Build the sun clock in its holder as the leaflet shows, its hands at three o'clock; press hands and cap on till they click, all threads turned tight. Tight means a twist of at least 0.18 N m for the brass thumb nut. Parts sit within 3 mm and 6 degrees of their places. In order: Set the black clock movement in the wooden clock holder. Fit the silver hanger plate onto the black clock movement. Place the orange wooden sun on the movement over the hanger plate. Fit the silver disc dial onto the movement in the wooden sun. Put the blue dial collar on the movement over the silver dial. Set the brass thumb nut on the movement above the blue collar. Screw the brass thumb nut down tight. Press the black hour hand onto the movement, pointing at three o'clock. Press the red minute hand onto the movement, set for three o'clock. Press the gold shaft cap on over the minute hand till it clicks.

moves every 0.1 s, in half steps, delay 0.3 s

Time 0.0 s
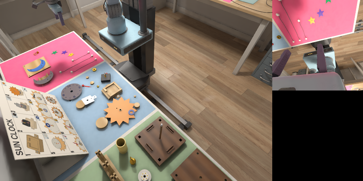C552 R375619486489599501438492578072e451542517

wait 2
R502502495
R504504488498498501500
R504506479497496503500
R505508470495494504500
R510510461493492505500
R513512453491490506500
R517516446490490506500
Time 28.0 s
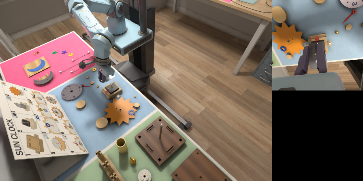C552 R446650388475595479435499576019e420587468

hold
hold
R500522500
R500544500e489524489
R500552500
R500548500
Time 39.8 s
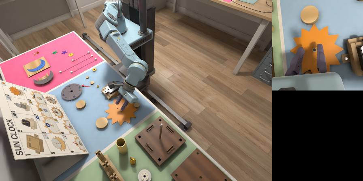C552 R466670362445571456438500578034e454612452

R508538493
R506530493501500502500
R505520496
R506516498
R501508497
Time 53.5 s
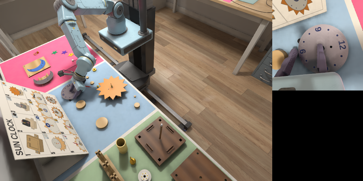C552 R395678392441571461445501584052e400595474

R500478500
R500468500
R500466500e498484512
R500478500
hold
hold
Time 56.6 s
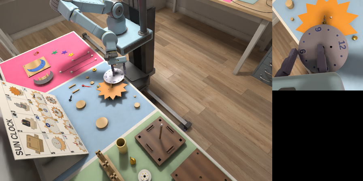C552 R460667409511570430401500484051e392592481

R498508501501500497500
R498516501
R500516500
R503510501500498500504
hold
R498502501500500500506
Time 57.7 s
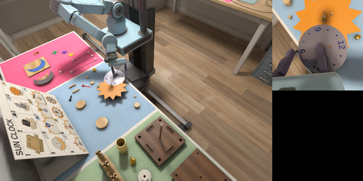C552 R460670409512571430401501484059e391595480

R496458500
R498468501
hold
hold
hold
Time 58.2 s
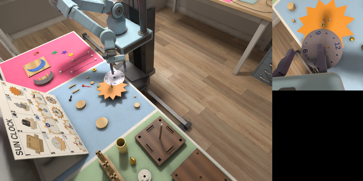C552 R459662409512571430401501484059e393588484

R490498506498504473491e450538520
R477496514498510447484e404576541
R468496517500510437500e396596553
R475498519502508436491e404604556
R475502519507506437500e419606557
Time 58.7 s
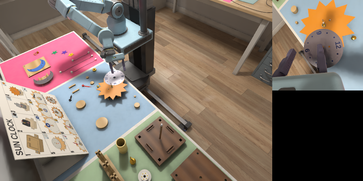C552 R456662411523567429403520487046e383595488

R475504519509504436493e433600558
R475506519511502437500e446582559
R476508521514502440492
R479510517516500448500
R482510514514496455500
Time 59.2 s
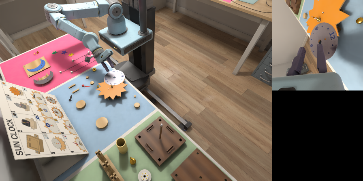C552 R450662416554549432430572496030e362621504

R483508511513496462497
R481508512513496462500e514436498
R484510513515496464500e516452491
R484512513518494465500e511474491
R489508511512494476500e506492493
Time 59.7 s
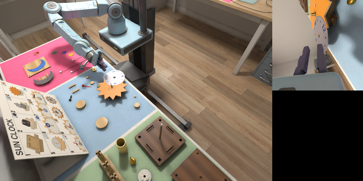C552 R444665420574530439469595508020e361615509

Re503498497
hold
R502500499500500500500
hold
hold
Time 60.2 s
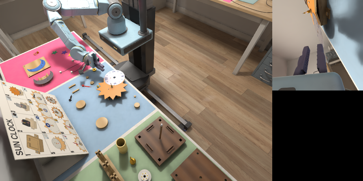C552 R442666422579523443482597514020e362612508

R505520496
R511538491
R516536487
R519520488
R519504488497500499500
R516496487496500495492
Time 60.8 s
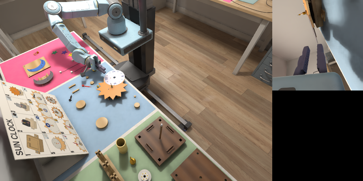C552 R444672420579523443482597514020e362618505

R510486492494500490500
R503480497490502485481
R500480500490502487500
R500486500492500490500
hold
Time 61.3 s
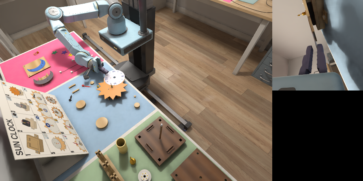C552 R447670418580513441490599508001e361626504

R498496501
R498480501
R500462500
R500454496500498500500
R498460490500494500500
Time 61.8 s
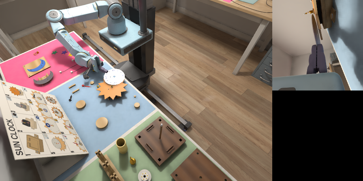C552 R447667418581509441493600506000e360628505

R495476472499482498500
R492490454499472498500
R491498447500468500500
R490500450500466500500e549500430
R490500448500466500500
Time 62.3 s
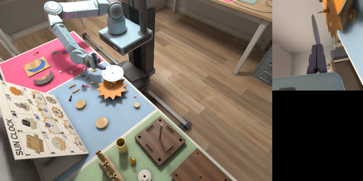C552 R446658410589508454493600504000e368612497

R490502448500468500500
R492500449499468498500
R492500454499470498500
R494500470500480500500
hold
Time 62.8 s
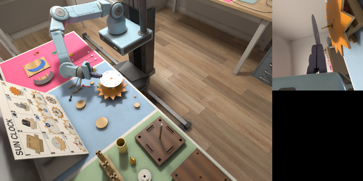C552 R444658398598508481492600502000e382617479

hold
hold
R499512498499500503500
R498526496500500504500
R501534497
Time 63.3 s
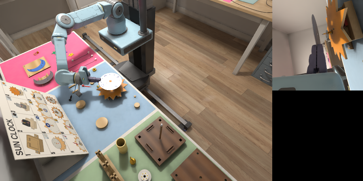C552 R443658394599508490492600501000e387621473

R500534500
R500530500
R500522500
R502512499
R500504500
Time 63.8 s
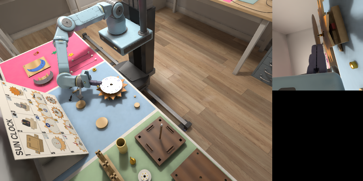C552 R443667394599510490490600501000e388626472

hold
hold
R500500500500500500510
R500500500500500500503
R500500500502500504513
R500502500502500521500
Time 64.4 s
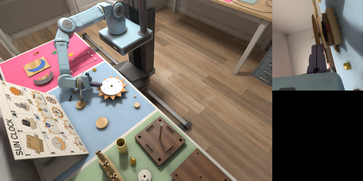C552 R443668394599510490490600501000e388626472

R500502500504500537510e514438503
R501500502505500545500
R498502501505500550500
R498502501505500550500
R497502499504500548500
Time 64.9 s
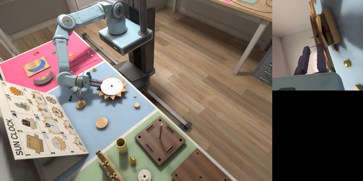C552 R443668394594532490468595504020e391615472

R497502499506500547500
R496502500505500543500
R492500501503500529500
R488498503
R486490502501500502500
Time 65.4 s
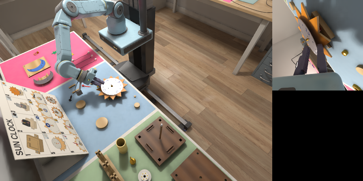C552 R442669394574567492433574508020e405596470

R487478501496498502509
R496468495484492504500
R507466491471484508520
R516474487458476515500e495476519
R522484485449472519512
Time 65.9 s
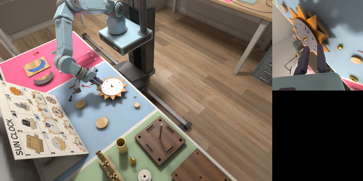C552 R439666394567574492426567506022e406592472

R525488481446468522500
R525492481447468524515
R525496481450468527500
R523498482451468529511
R525502481452468530500
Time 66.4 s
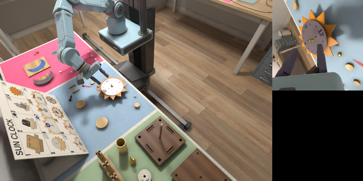C552 R445660390558577473422544456057e405586476

R521506483456472531500
R513502490473484519500
R506500498490494508500
hold
hold
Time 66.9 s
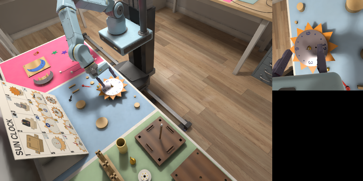C552 R451661385548576456431501428068e407584477

R503522501500500506500
R505544502500500511500e513510484
R507542501501500508500
R500526500
R498512501501500502500
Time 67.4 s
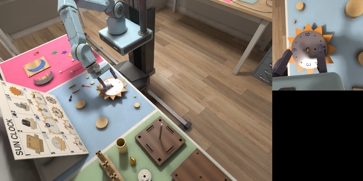C552 R451664386545578456432498427068e409584475

R494506500
R492504501500502500500
R490504502500504500500
R493504503501508502500
R494506502501512502500
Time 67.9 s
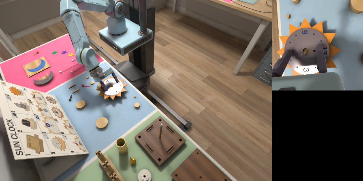C552 R451669386543579456431497427068e409586474

R498506501500502500500
R499506498500490500500
R501506497501484502500
R501504497499484503500
R501500497498496501500
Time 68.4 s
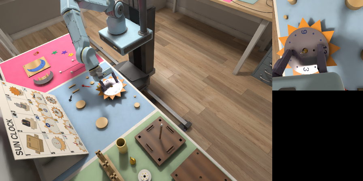C552 R450669386542579455429497430068e409585475

R498496501500510500500
R499488503
R500478500
R502468499
R506462500
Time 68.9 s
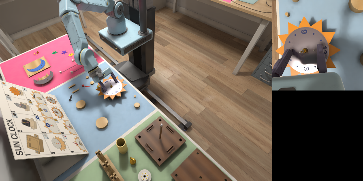C552 R450668386543579456431497428068e409585475

R504472500
hold
hold
hold
R531492528500490506488
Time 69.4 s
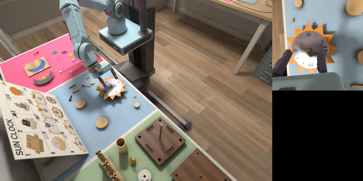C552 R451662386542579456431497428068e410581477

R562484557502478510482e523462519
R582482574505472511500e530458520
R580492575505470511491e533462517
R585494576505468511500
R586494579505466511495
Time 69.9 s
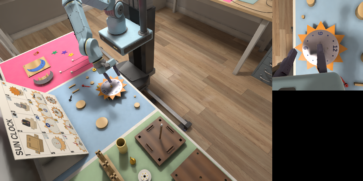C552 R462659396543582463441494419050e415575480

R584496580506468509500
R583498576505468507496
R585498576505468507500e535482505
R583496576505468507497
R581496577504468505500
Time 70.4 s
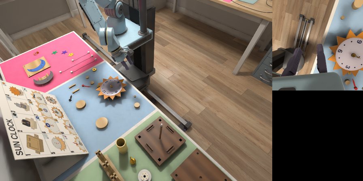C552 R487658419544588481472493404036e426566483

R586498579504466505496
R586498577505466502500
R584498578505466502496e536500492
R584498578505466502500
R583500576504468500496
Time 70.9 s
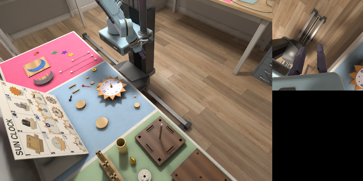C552 R509657441544590498503496400027e436562484

R584500578506466498500
R584498578506466498496
R584498578506468498500e547514483
R584498578505466496496e548518480
R581500577504466494500e553522481
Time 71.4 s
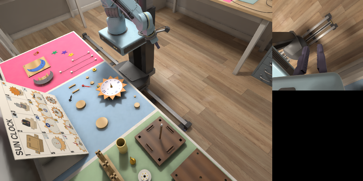C552 R529657459542590514531500405016e448563481

R583500576504468494496e557524481
R583500576506468493500e560528482
R580500575506468493493e562532483
R584500578505468491500e567536484
R580500575505470491500e568536485
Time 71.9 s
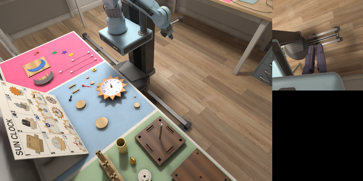C552 R552657481539587530559502419007e464569477

R574502569505472491500
R560504558505478491500
R534502531504488494500
R511500511
hold
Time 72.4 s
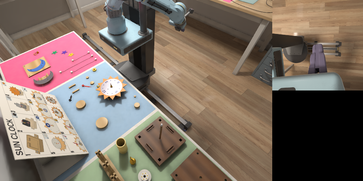C552 R572657500536582544578500437000e481578474

hold
hold
B500505500
B500514500
B501525500
B501535500
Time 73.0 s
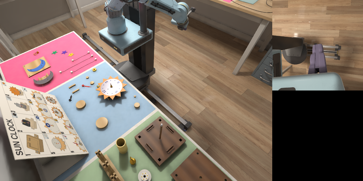C552 R573657501536581546579500439000e483579473

B501543500
B502551501
B501556501
B501562500
B502565500
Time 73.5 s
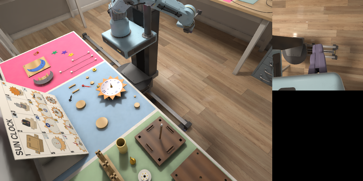C552 R586657486536581546579500439000e495579458

B502564500
B502565501
B502563501
B502560500
B501555500
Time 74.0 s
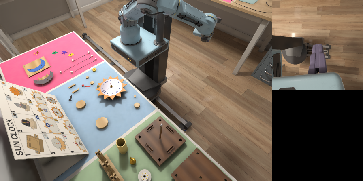C552 R608657459536581546579500439000e517579431

B501549500
B502541500
B501532500
B500523500
B500512500
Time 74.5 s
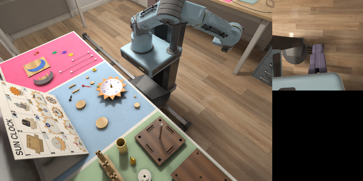C552 R626657437535581546579500439000e535579409

hold
hold
hold
hold
hold
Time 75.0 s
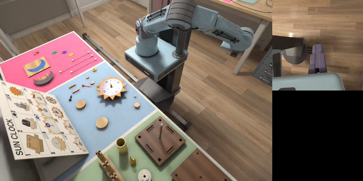C552 R630657432535581546579500439000e539579404

R500502500
R500506500
R500512500e500512500
R500518500e498520501
R500524500e498526501
R500530500e500532500
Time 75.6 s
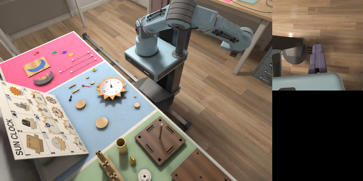C552 R630659432535581546579500439000e539580404

R500538500e500538500
R500542500e500542500
R500546500e502544499
R500552500e504546499
R500548500e502544499
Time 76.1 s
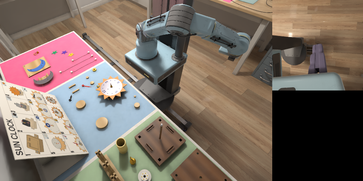C552 R630667432535581546579500439000e539590404

R500544500e500542500
R500540500e500542500
R500540500e500540500
R500542500e500542500
R500542500e500544500
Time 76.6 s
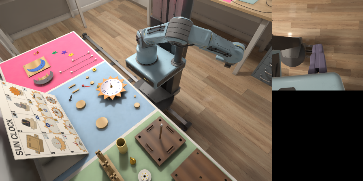C552 R630679432536581546579500439000e539602403

R500542500e500542500
R500540500e500540500
R500538500e500540500
R500540500e500542500
R500542500e500542500
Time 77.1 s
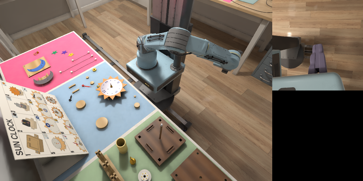C552 R630692432536581546579500439000e540613403

R500540500e500540500
R500540500e500540500
R500542500e500542500
R500542500e500542500
R500540500e500540500
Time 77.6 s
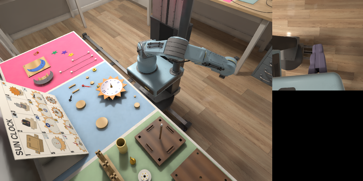C552 R630702432536581546579500439000e539624403

R500538500e500538500
R500540500e500538500
R500540500e500540500
R500538500e500540500
R500538500e500540500
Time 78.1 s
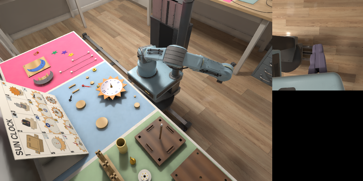C552 R630713432536581546579500439000e539635403

R500538500e501538502
R500540500e500540500
R500540500e500540500
R500540500e500540500
R500542500e500542500
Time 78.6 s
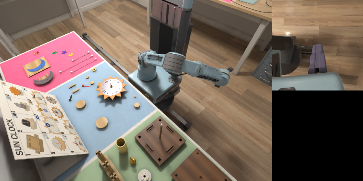C552 R630724432536581546579500439000e539646403

R500540500e500542500
R500542500e500542500
R500542500e500542500
R500540500e500540500
R500540500e500540500
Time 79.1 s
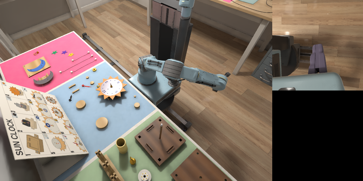C552 R630736432536581546579500439000e539658403

R500540500e500540500
R500540500e500540500
R500540500e500540500
R500540500e500540500
R500534500e499538503
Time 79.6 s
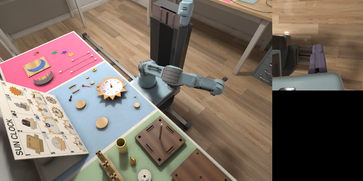C552 R630747432536581546579500439000e539668403

R500528500e497536503
R500522500e497528503
R500516500e500518500
R500510500e502508499
hold
